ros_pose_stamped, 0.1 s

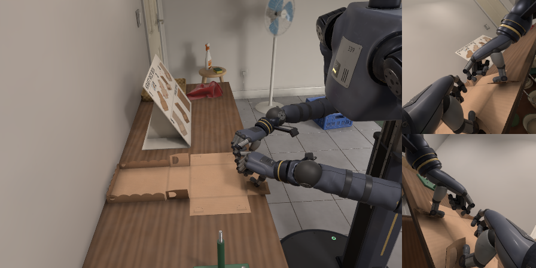R 399 -22 37, 48 39 -78, 57 54 62, 28, tips 16 17 107, 16 78 108, 6 43 74, -10 41 66, -22 39 60. L 395 48 38, 51 -34 -79, -62 49 -61, 29, tips 16 -17 107, 16 -78 108, 6 -44 75, -10 -40 66, -21 -39 60. Base. Camera 497 826 636, 3 -87 -50, -100 -1 -5
right_pose: {position: {x: 0.3986, y: -0.0225, z: 0.0375}, orientation: {x: 0.382, y: 0.864, z: 0.293, w: 0.149}}
right_gripper: {position: 0.0285}
right_thumb: {thumb_x: 0.0160, thumb_y: 0.0170, thumb_z: 0.1065}
right_index: {index_x: 0.0163, index_y: 0.0777, index_z: 0.1076}
right_middle: {middle_x: 0.0065, middle_y: 0.0432, middle_z: 0.0738}
right_ring: {ring_x: -0.0102, ring_y: 0.0405, ring_z: 0.0660}
right_little: {little_x: -0.0215, little_y: 0.0389, little_z: 0.0595}
left_pose: {position: {x: 0.3947, y: 0.0482, z: 0.0375}, orientation: {x: -0.422, y: 0.847, z: -0.280, w: 0.162}}
left_gripper: {position: 0.0290}
left_thumb: {thumb_x: 0.0160, thumb_y: -0.0166, thumb_z: 0.1069}
left_index: {index_x: 0.0160, index_y: -0.0776, index_z: 0.1077}
left_middle: {middle_x: 0.0060, middle_y: -0.0435, middle_z: 0.0747}
left_ring: {ring_x: -0.0099, ring_y: -0.0399, ring_z: 0.0656}
left_little: {little_x: -0.0214, little_y: -0.0393, little_z: 0.0600}
base: {forward: 0.0000, left: 0.0000, turn_left: 0.000}

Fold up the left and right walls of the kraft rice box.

right_pose: {position: {x: 0.3980, y: -0.0267, z: 0.0430}, orientation: {x: 0.324, y: 0.889, z: 0.288, w: 0.150}}
right_thumb: {thumb_x: 0.0162, thumb_y: 0.0173, thumb_z: 0.1061}
right_index: {index_x: 0.0163, index_y: 0.0778, index_z: 0.1076}
right_middle: {middle_x: 0.0065, middle_y: 0.0432, middle_z: 0.0734}
right_ring: {ring_x: -0.0102, ring_y: 0.0405, ring_z: 0.0662}
right_little: {little_x: -0.0213, little_y: 0.0389, little_z: 0.0595}
left_pose: {position: {x: 0.3939, y: 0.0517, z: 0.0434}, orientation: {x: -0.365, y: 0.873, z: -0.278, w: 0.163}}
left_thumb: {thumb_x: 0.0161, thumb_y: -0.0165, thumb_z: 0.1070}
left_index: {index_x: 0.0160, index_y: -0.0773, index_z: 0.1073}
left_middle: {middle_x: 0.0060, middle_y: -0.0431, middle_z: 0.0744}
left_ring: {ring_x: -0.0100, ring_y: -0.0398, ring_z: 0.0663}
left_little: {little_x: -0.0208, little_y: -0.0394, little_z: 0.0597}
